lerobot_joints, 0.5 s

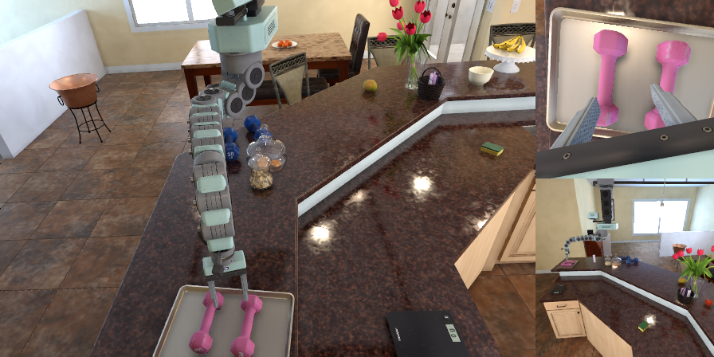R joints 34 32 -27 -2 4 -25 -3, 791 83 136, 15 5 -99, 39 -92 1, 74. Torso joints 540. Base. Camera 1393 357 1008, -79 -18 -58, -18 98 -6
{"j1.pos": 33.9, "j2.pos": 31.7, "j3.pos": -27.3, "j4.pos": -2.0, "j5.pos": 3.7, "j6.pos": -25.2, "j7.pos": -2.7, "grip.pos": 67, "t1.pos": 539.7, "forward.pos": 0.0, "left.pos": 0.0, "turn_left.pos": 0.0}

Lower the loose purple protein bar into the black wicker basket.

{"j1.pos": 44.1, "j2.pos": 32.2, "j3.pos": -29.1, "j4.pos": 1.8, "j5.pos": 7.2, "j6.pos": -32.9, "j7.pos": -45.0, "grip.pos": 71, "t1.pos": 539.4, "forward.pos": 0.1, "left.pos": 0.0, "turn_left.pos": 0.0}
